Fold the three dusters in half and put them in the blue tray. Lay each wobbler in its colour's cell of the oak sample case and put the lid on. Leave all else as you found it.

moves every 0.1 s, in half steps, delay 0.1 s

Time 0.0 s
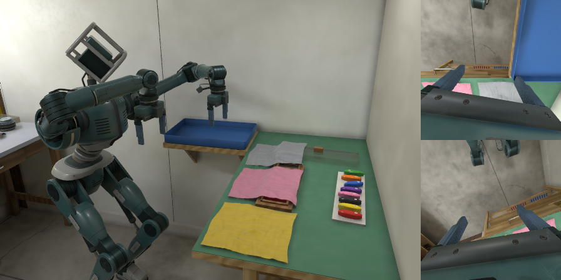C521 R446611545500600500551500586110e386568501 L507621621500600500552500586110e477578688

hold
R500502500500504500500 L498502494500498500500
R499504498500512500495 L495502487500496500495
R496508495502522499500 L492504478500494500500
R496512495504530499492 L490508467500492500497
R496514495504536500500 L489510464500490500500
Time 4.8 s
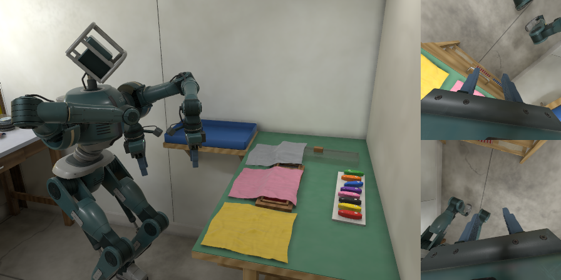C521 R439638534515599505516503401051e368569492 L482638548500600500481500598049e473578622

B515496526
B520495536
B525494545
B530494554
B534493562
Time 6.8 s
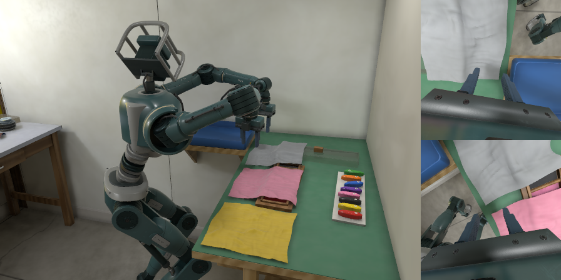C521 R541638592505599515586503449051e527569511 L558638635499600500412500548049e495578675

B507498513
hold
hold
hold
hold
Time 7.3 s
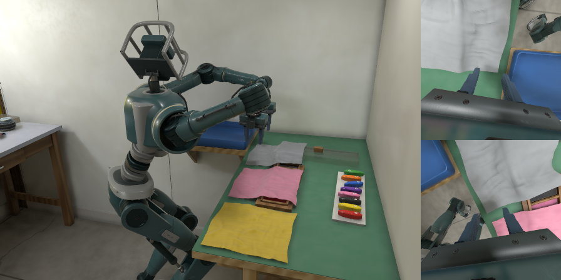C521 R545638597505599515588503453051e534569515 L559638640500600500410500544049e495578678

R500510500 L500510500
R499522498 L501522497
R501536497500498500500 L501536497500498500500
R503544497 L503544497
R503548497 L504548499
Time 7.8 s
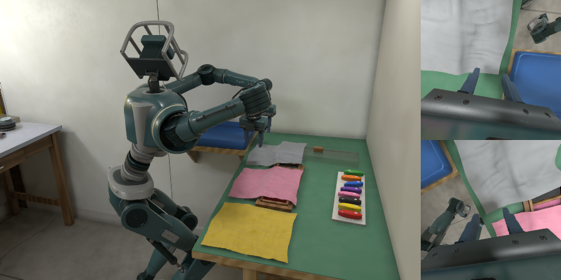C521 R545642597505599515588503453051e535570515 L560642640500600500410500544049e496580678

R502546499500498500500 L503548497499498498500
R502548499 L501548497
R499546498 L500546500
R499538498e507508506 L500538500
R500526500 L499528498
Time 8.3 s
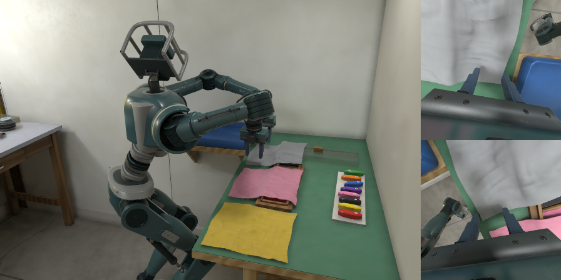C521 R545656596504599515589503454051e538576517 L560656640500600500410500543049e498587678

R501512502 L500514500
R500504500
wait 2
R500500500
R500502500 L500502500
R500506500 L500506500
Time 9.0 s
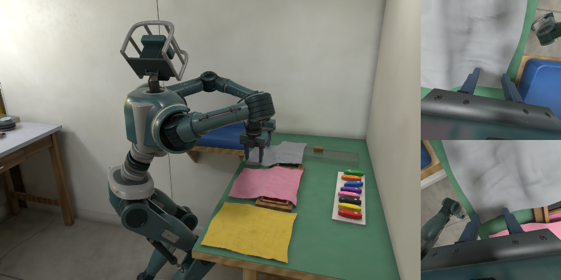C521 R545658596504599515589503454051e538576518 L560659640500600500410500543049e498588678

R500508500 L500508500
R500508500 L500506500
R500506500 L500506500
R500506500 L499506498
R500506500 L499508498
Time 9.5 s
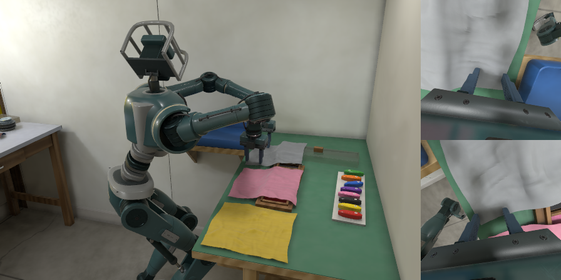C521 R545660596504599515589503454051e539577518 L560660640500600500410500543049e498589678

R500508500 L500508500
R500508500 L500506500
R500506500 L500506500
R500506500 L500506500
R500508500 L500508500
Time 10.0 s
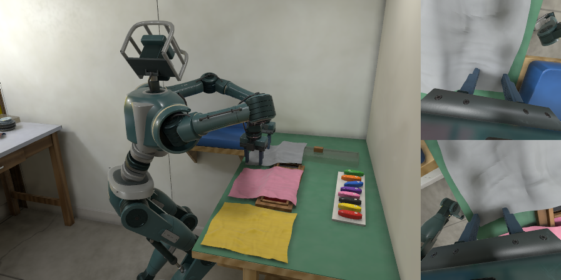C521 R545662596505599515589503454051e539578519 L560662640500600500410500543049e498590678

R500508500 L500508500
R500500500 L500500500
hold
hold
hold
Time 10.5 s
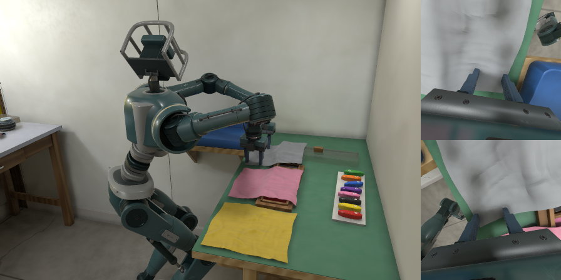C521 R545662596505599515589503454051e539578519 L560662640500600500410500543049e498590678

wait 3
R500504500 L500504500
L500506500
R500506500 L500508500
R500508500500500500500
hold
R500506500
R500506500501500502497
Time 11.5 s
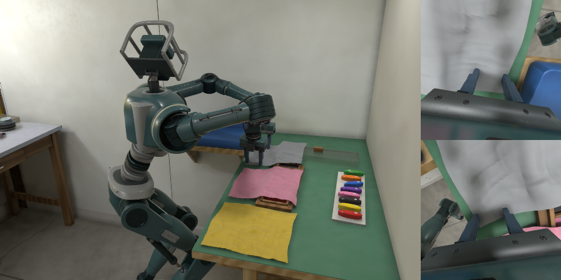C521 R545663596506599515589502454051e539578519 L560662640500600500410500543049e498590678

R500506500501500502490 L500508500500500500493
hold
hold
hold
R496506501501500502495 L500506500500500500494
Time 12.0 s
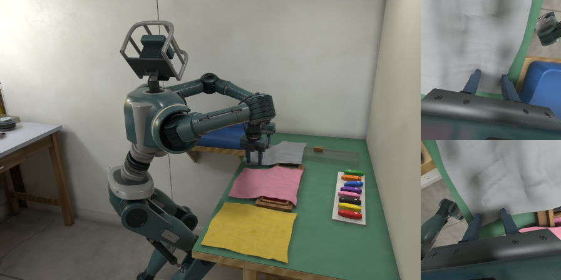C521 R546663596506599515589502454042e539578519 L560662640500600500410500543043e498590678

hold
hold
hold
R496508501501500502492 L502508499500500500493
hold
R496506501
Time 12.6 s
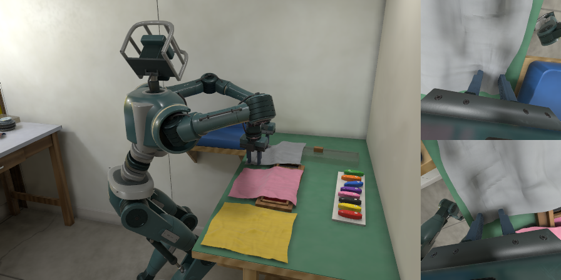C521 R546663596507599515589501454030e539578519 L560662640500600500409500543031e498590678

hold
R496506501500500504494 L500506500500500500493
hold
R498508501 L500508500
hold
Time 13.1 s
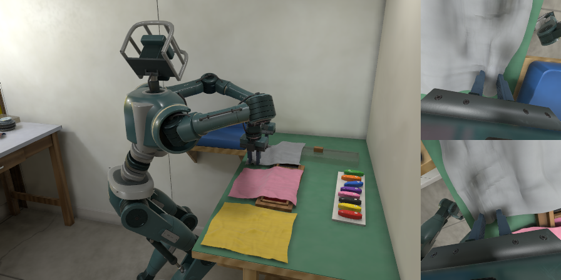C521 R546663596506599514589502454024e540578519 L560662640500600501409500543025e498590678

R496506501501500502494 L500508500498500501494
hold
R498506501501500502492 L502508499500500500490
L502508499500500500491
R502508499
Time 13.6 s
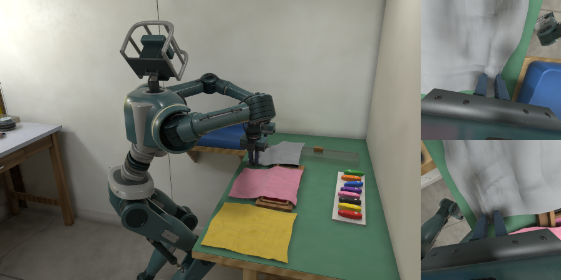C521 R545663597505599515589502454011e540578519 L560662640500600500409500542011e498590678

hold
R502506499500500500494 L502506499500502500494
R502506499500500500494 L502508499500502500494
L502508499500500500495
hold
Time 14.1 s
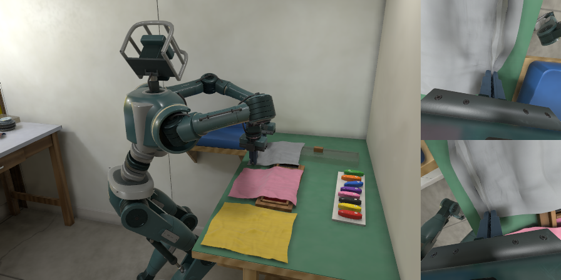C521 R545662597505599515589503454003e540578519 L560662639500600500410500543003e499590678

L500508500500500500500
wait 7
R503506497
hold
hold
hold
hold
R502508499
hold
hold
R503506497
hold
hold
R502508499
hold
hold
R501506497
hold
hold
hold
R504508499
hold
hold
R501506497
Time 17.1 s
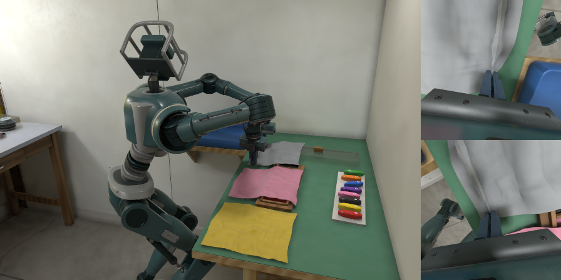C521 R545663597505599515589503454003e540579519 L560662639500600500410500543003e498590678

hold
hold
hold
R502508499
hold
hold
R503506497
hold
hold
R502508499
hold
hold
R501506497
hold
hold
hold
R502508499
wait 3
R503502497 L500502500
R503496497 L500496500
R503486497 L500486500
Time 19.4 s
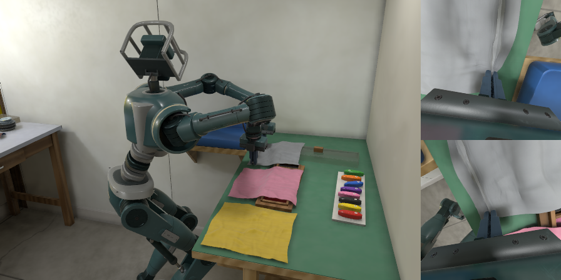C521 R545662596505599515589503454002e539579519 L560662639500600500410500543003e498590678

R501476497 L503478501
R499474498 L503474501
R502474499 L503474501
R506474498498500501500 L504472500
R507472497 L506472500
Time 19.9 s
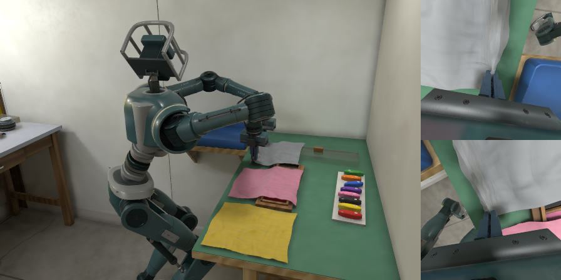C521 R546656596505599515589503454002e538577517 L560656639500600500410500543003e498588678

R509466496 L509466496
R513458495 L513458495
R515456494 L516454496
R515456494 L516456496
R515456494e489484493 L516456496
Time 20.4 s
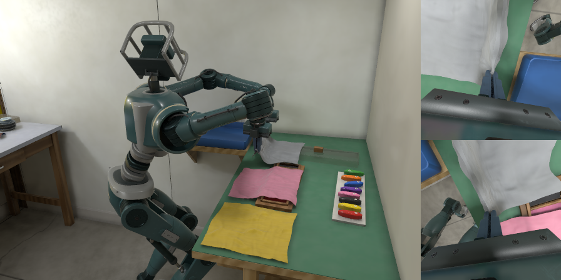C521 R549645595505599515589503454002e536573514 L564645638500600500410500543003e498584674

R515456494e490482495 L516456496
R515456494 L516456496
R517456494 L518456496
R515456494 L516456496
R512456498 L512454498
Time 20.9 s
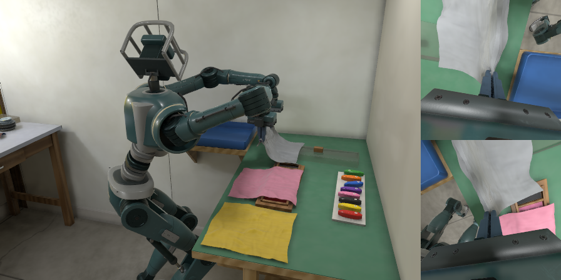C521 R553634594505599515589503454002e534570513 L568634637500600500410500543003e499581668

R508454499 L506454500
R504454499 L504454500
R497454499 L500452500
R494454500 L496452501
R493454503e489478506 L493454503
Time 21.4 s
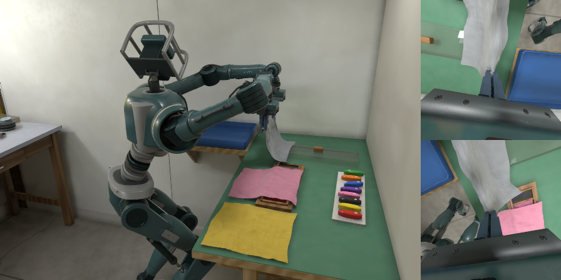C521 R554620594505599515589503454002e531566513 L568620637500600500410500543003e499576662

R493454503e488478507 L493454503
R493454503e489482506 L491454505
R493454503e491484505 L491454504
R490454502e491482505 L493454503
R490454502 L493452503
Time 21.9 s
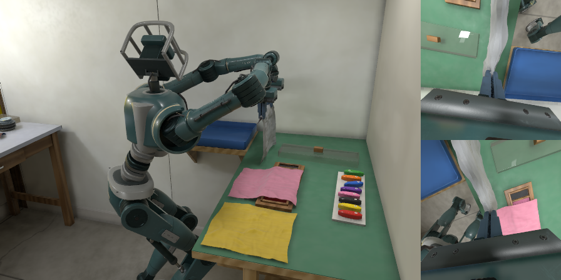C521 R552608594505599515589503454002e529562514 L566608638500600500410500543003e497572661

R493454503 L491454504
R493454503 L491456504
R493464503 L493464503
R496474500 L496474501
R497486499 L499486503
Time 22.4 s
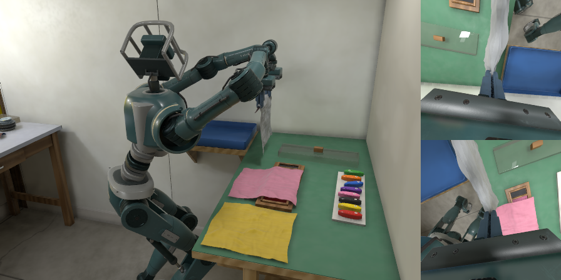C521 R549597595505599515589503454002e527558516 L564597638500600500410500543003e496567656

R500496500
hold
hold
hold
hold
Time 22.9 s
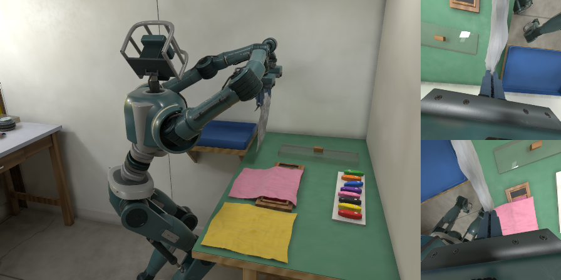C521 R549596595505599515589503454002e527558516 L564596638500600500410500543003e496567656

hold
L500500500
hold
hold
hold
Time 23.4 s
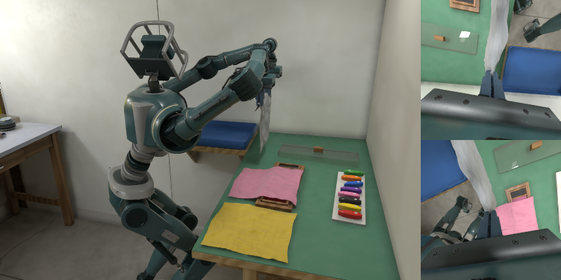C521 R549596595505599515589503454002e527558516 L564596638499600500410500543003e496567656

hold
hold
hold
hold
hold
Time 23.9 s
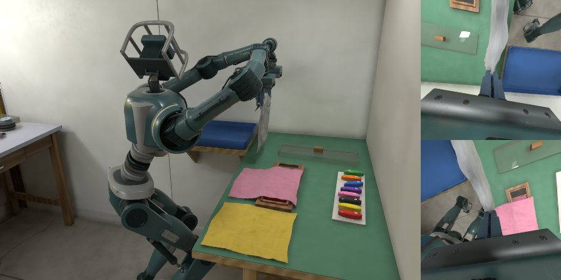C521 R549596595505599515589503454002e527558516 L564596638500600500410500543003e496567656

hold
hold
hold
hold
hold
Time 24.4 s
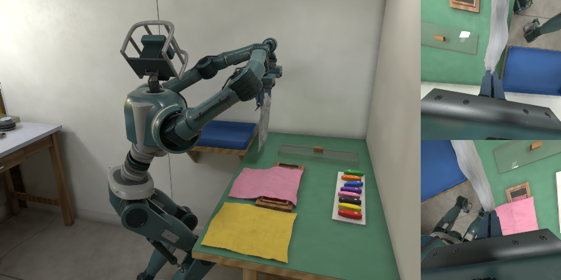C521 R549596595505599515589503454002e527558516 L564596638500600500410500543003e496567656

hold
hold
R494500513 L494500513
R487500528 L487500528
R477498547 L479498546
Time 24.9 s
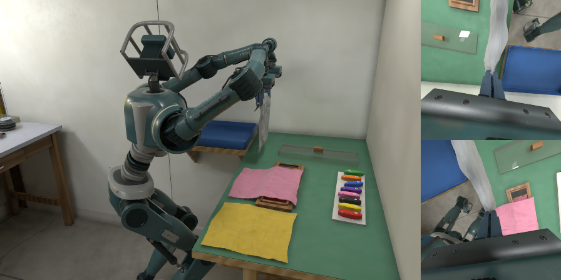C521 R549596597505599515589503454002e527557517 L563596640499600500410499543003e496567657

R472498555e500478547 L472498557
R469498561e498478552 L470498562
R470498562e499480554 L470500562500498500500e466486564
R470500562e499484556 L472500562
R470498562e498486556 L472498562
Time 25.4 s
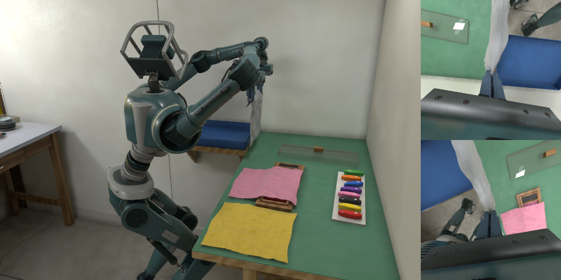C521 R540596614505599514589502454002e527552532 L555596657500600500409500542003e487562679

R472498562e496488557 L470498562
R472500562e494490558 L470498562
R470500562501498502500e492490559 L470498562
R470498562 L470500562
R472498562 L470500562
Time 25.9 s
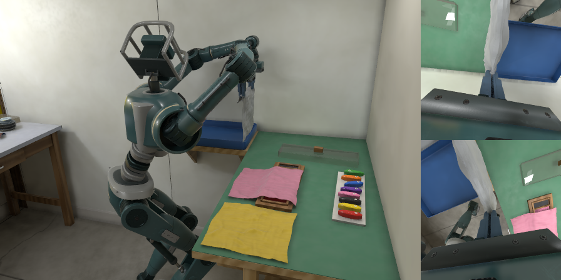C521 R533596631504599514589503455002e525549548 L547596674500600500409500542003e478562692

R469500561 L471498560
R467500559 L469498559
R466500558 L466500558
R465502549 L464502547
R463504537 L463504537
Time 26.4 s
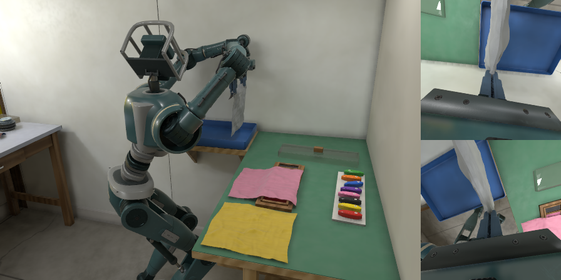C521 R524596646504599514589503455002e521548563 L538596689500600500409500542003e468564702

R464506529 L462506529
R462506523 L462506523
R459506522 L461508521
R458508520 L460508519e460502524
R460510519 L460512519
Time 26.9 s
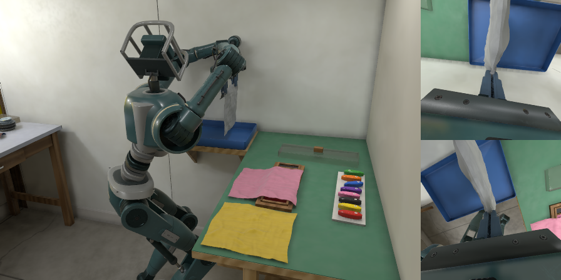C521 R513598653504599515589503455002e517548570 L528598696500600500409500542003e458566710

R464514518 L462514518
R470520516 L470520518
R476526511 L479526512
R488528507 L487530505
R494530502 L494532502
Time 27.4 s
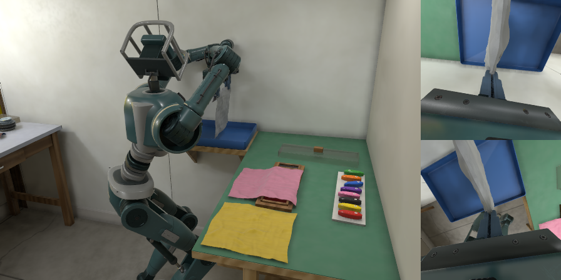C521 R506604657504599515589503455002e515548574 L520603699500600500409500542003e450569715

R498532501 L499532503
R500532500e501502502 L500530500
R500526500 L500524500
R499518498 L500518500
R500510500
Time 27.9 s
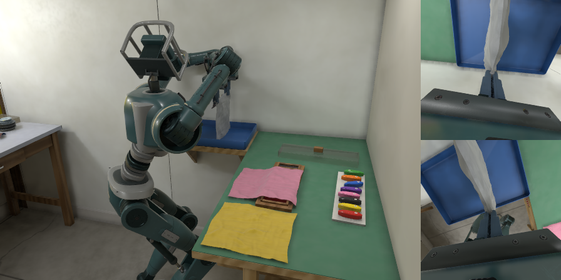C521 R506610657504599515589503455002e516549574 L520610699500600500409500542003e450572717

L500502500
hold
hold
hold
hold
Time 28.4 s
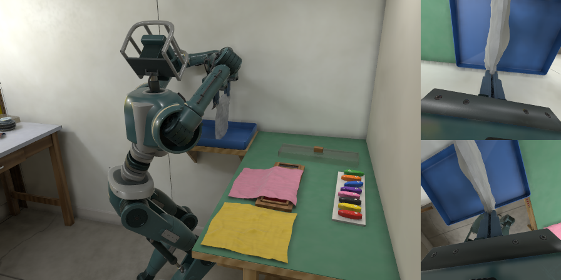C521 R506611657504599515589503455002e516549574 L520611699500600500409500542003e449572717

hold
hold
hold
hold
hold
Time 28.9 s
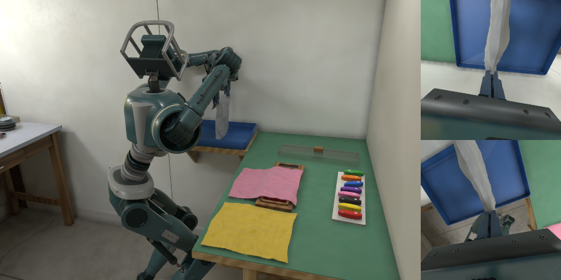C521 R506611657504599515589503455002e516549574 L520611699500600500409500542003e449572717

hold
hold
hold
hold
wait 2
R506502498 L504502499
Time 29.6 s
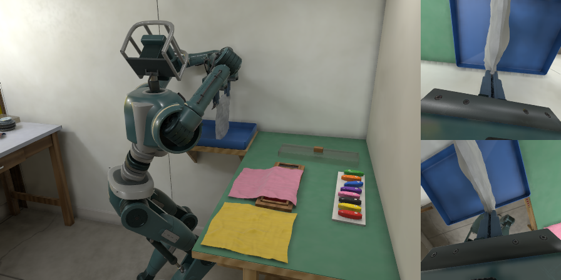C521 R506611657504599515589503455002e516549574 L520611699500600500409500542003e449572717

R511504496 L510504498
R518506496 L518508496
R521508494 L523510493500502500500
R523508493 L523510493
R523510493 L523510493
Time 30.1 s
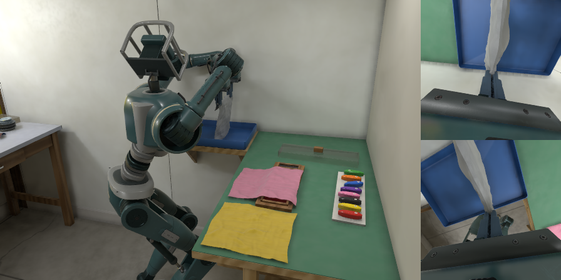C521 R510613656504599515589503455002e518550573 L524613698500600500410500543003e453572716

R523512493 L523512493
R521514492 L523514493
R521514492 L521516492
R519516495 L519516493e516498492
R519516495 L519516495e514496491
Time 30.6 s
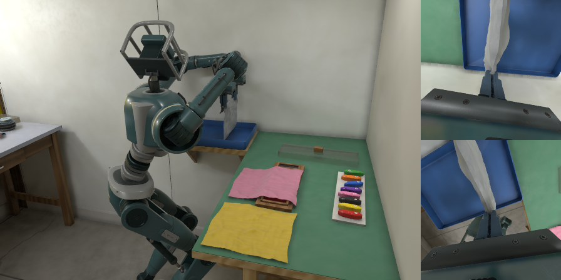C521 R516616654504599515589503455002e521552571 L530616696500600500410500543003e458573714

R521516492 L519516495e516502492
R521516492 L519516493
R519518495 L519516493
R518518496 L519516495
R519518493 L519518495
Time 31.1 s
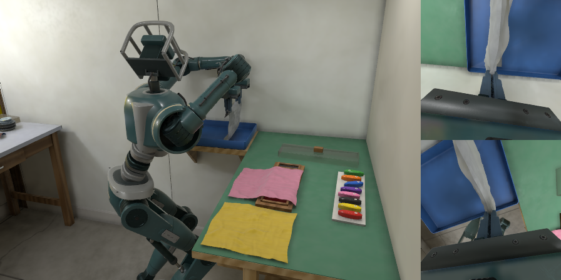C521 R521621652504599515589503455002e524555570 L536621695500600500410500543003e464574711

R519518493 L519520493
R517518494 L519518493
R518518496 L518518496
R518520496502502499500 L518520496
R517520494 L518520496
